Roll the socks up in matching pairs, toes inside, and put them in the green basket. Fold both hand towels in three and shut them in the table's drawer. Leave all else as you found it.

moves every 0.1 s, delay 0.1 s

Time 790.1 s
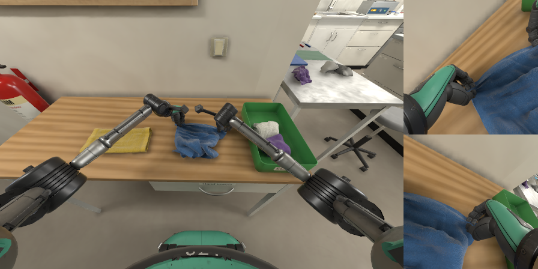C549 R523622359493600504537499593002t516542621i521558624m504559623r487557621l473559609e578586274 L474621371509600499475501403003t516460623i521442625m504442624r487445622l472444609e416578277 E500543

Rt502519492m500496499r500499500l500498500 Lt502477490i499515495
Ri499487496m500495499 Lm500507497
Rt502519491i499486495r500499500 Lt502477489i498516494l500501500
Rt502520491l500499500 Lt502476489r500501499
Ri499485495m500495499r500499500l500499500 Lm501508498
Lr500501500
R500503500m501494498r500499500l500499500
R500503500t502522490i499485494r500499500l500499500 Lr500501500l500501500
Rl500499500 Li500516494
Rm500494498
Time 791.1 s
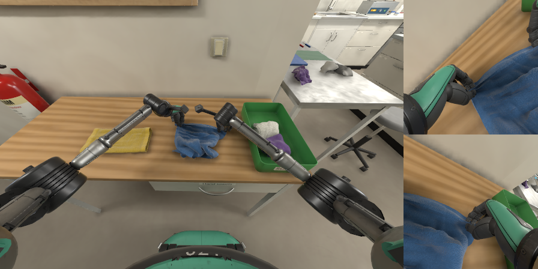C549 R523621359493600504537499593001t516542622i521558625m505557624r488553621l472555609e578586274 L474621371509600499475501403003t515460623i520442625m504443625r487448622l472446609e416578277 E500543

Ri499484494r500499501
Lt503475489
Rr500499500l500499500 Lr500501500
Li499517494m500508497
R500501500 L500502499i499517493
R500493500500498501500 L500495499r500501500l501501500
R500482500500496501500 L499485498t503474488i500517493
R500470501501494501500 L499472498
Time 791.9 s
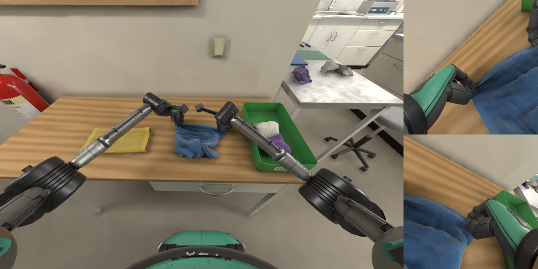C549 R523619359492600504535499594000t516542622i523558626m504557625r488552621l472554609e578586273 L474619370508600498475501403003t515460624i520443626m504443625r487449622l472447609e416578277 E500543

R500462501502493501500 L499463497501499499500
R500460502504493501500 L499460496503498499500
R499460504505492500500 L499460496504499498500
R499461506505492500500 L498461496505499498500m501509496
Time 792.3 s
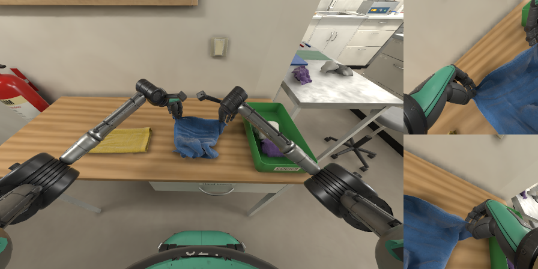C549 R523604360490599507526495597000t517542622i523558626m504557625r488552621l472554609e581583275 L474604369510599502476504403003t515460624i520443626m504443625r487449622l473447609e413575278 E500543

R499461507505493499500m500494497e506486510 L497462497505499498500
R500461507505494499500e505485510 L498462498505499498500
R500461507506494500500e503486509 L498462499505499498500
R499462508506495500500 L498461501505499499500
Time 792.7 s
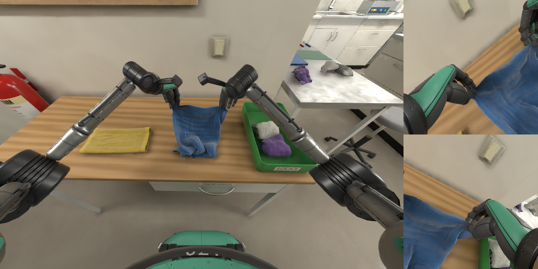C549 R523587363490599514515488598000t517543622i523559626m504557625r488552621l472554609e583577279 L473587368513599510478513403002t516460624i520442626m504442625r487449622l473447609e410572278 E500543

R498463508506495500500 L498462503506499499500r500501500
R498462510507496500500 L498462505506499499500i499518493
R498462511507496500500 L498463506506499499500
R498463512506496499500 L498463508507499498500e499486507
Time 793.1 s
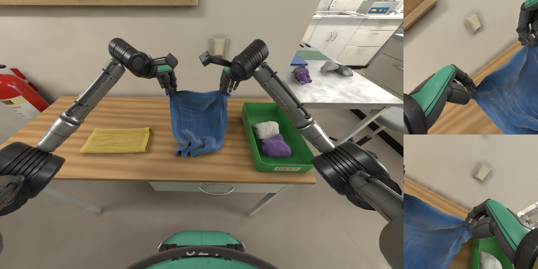C549 R522571367489597523509478597000t517543622i523559626m504557625r488552621l472554609e583572283 L472571370514597518480521404002t515460623i520442626m504442626r487449622l473447609e409567280 E500543

R499463512506496499500 L498463509507499498500
R499463513507496500500 L498464510506499499500
R499464513507497500500i497483493 L499464510506499499500
R500464514507498500500 L500464511507499499500
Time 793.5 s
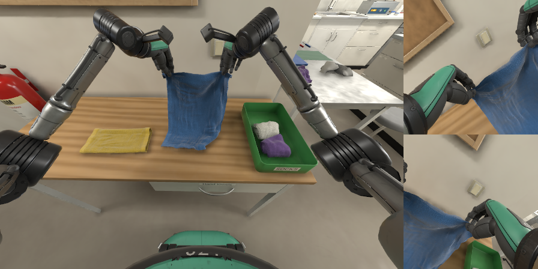C549 R522555373489594531502469595000t517543622i523559626m504557625r488552621l472554609e581565288 L471555374516595528482531407002t515459623i519442626m504442626r487449622l473447609e410561283 E500543

R501464515507499500500 L500464512507499499500l500501500
R500464515508499500500e496481509 L500464513507500498500
R500465516508500500500 L499465515507500498500
R501466517507500500500 L499466517507500499500
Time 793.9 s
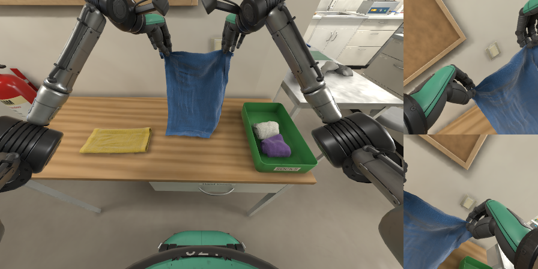C549 R521539380488591541501459591000t516543622i520559626m504557625r488552621l472554609e579558292 L471539380518591537483540410002t515459623i519442626m504442626r487449622l473448609e412556287 E500543

R500466517507500500500 L500467518508500499500
R500469516507500500500 L500469518507500499500
R500473515506500500500 L500473517506500499500
R500479512505500500500 L500479513505500499500
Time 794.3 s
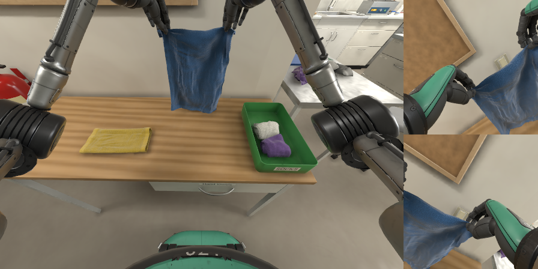C549 R522525388488586549501451587000t516543622i520559626m504557625r488552621l472554609e575550295 L471526388519587546484549414002t515459623i519441627m504442626r487449622l473448609e417549291 E500543

R500486508504500500500 L500485509504499499500
R501493504m501493497 L500492504
hold
hold
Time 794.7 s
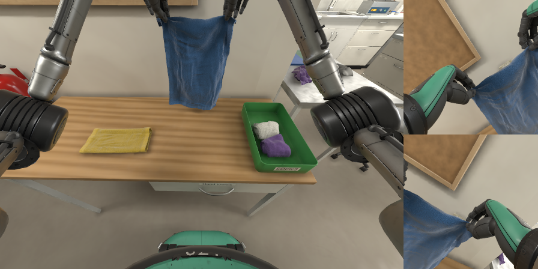C549 R522520391488584552500447585000t516543622i520559626m504557625r488552621l472554609e573546296 L471520391520585549485552416002t515459623i519441627m504442626r487449622l473448609e420546293 E500543

hold
hold
hold
hold
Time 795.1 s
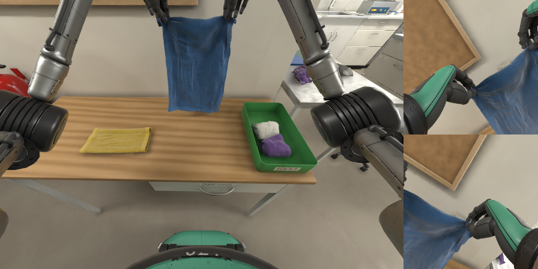C549 R522520391488584553500447585000t516543622i520559626m504557625r488552621l472554609e573546296 L471520391520585550485553416002t515459623i519441627m504442626r487449622l473448609e420546293 E500543

hold
hold
hold
hold
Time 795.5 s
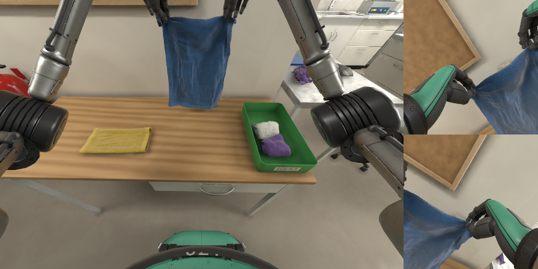C549 R522520391488584553500447585000t516543622i520559626m504557625r488552621l472554609e573546296 L471520391520585550485553416002t515459623i519441627m504442626r487449622l473448609e420546293 E500543

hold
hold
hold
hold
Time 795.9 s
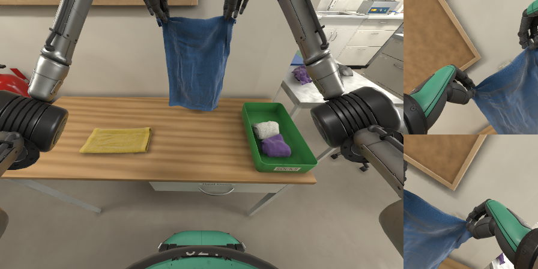C549 R522520391488584553500447585000t516543622i520559626m504557625r488552621l472554609e573546296 L471521391520585550485553416002t515459623i519441627m504442626r487449622l473448609e420546293 E500543

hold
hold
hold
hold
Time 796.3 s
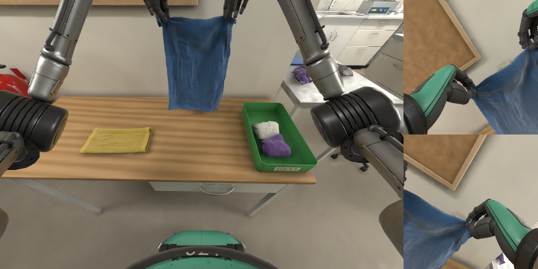C549 R522520391488584553500447585000t516543622i520559626m504557625r488552621l472554609e573546296 L471521391520585550485553416002t515459623i519441627m504442626r487449622l473448609e420546293 E500543

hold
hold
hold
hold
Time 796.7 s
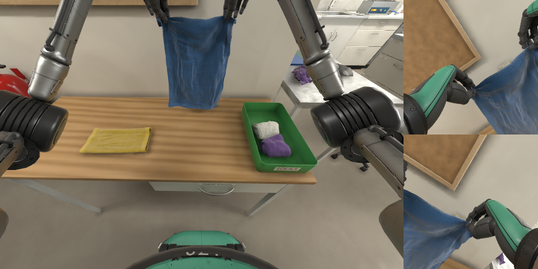C549 R522520391488584553500447585000t516543622i520559626m504557625r488552621l472554609e573546296 L471521391520585550485553416002t515459623i519441627m504442626r487449622l473448609e420546293 E500543

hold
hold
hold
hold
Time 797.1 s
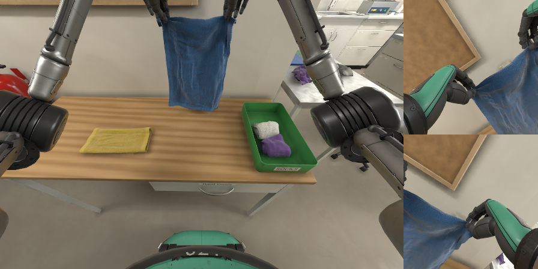C549 R522520391488584553500447585000t516543622i520559626m504557625r488552621l472554609e573546296 L471521391520585550485553416002t515459623i519441627m504442626r487449622l473448609e420546293 E500543

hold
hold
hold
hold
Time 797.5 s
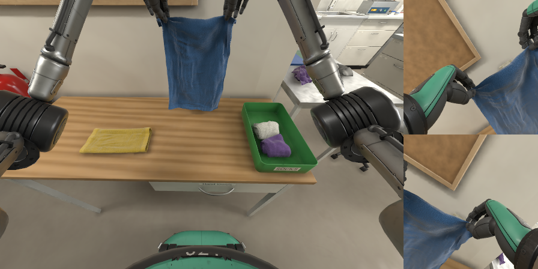C549 R522520391488584553500447585000t516543622i520559626m504557625r488552621l472554609e573546296 L471521391520585550485553416002t515459623i519441627m504442626r487449622l473448609e420546293 E500543

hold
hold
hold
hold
